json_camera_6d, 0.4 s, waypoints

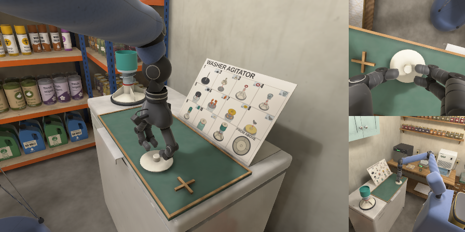R -56 112 651, -4 89 46, -69 -36 63, 33, tips 0 -29 159, 15 27 160, -15 27 160. Base. Camera 453, 4 -89 -46
{"arm": {"position": [-0.056, 0.112, 0.651], "rotation": [-0.723, 0.291, -0.627, -0.690, -0.359, 0.629], "gripper": 0.033, "thumb": [0.000, -0.029, 0.159], "index": [0.015, 0.027, 0.160], "middle": [-0.015, 0.027, 0.160]}, "base": [0.000, 0.000, 0.000]}

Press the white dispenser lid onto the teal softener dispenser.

{"arm": {"position": [-0.058, 0.141, 0.668], "rotation": [-0.723, 0.291, -0.627, -0.689, -0.359, 0.629], "gripper": 0.033, "thumb": [0.000, -0.028, 0.158], "index": [0.015, 0.027, 0.160], "middle": [-0.015, 0.027, 0.160]}, "base": [0.000, 0.000, 0.000]}
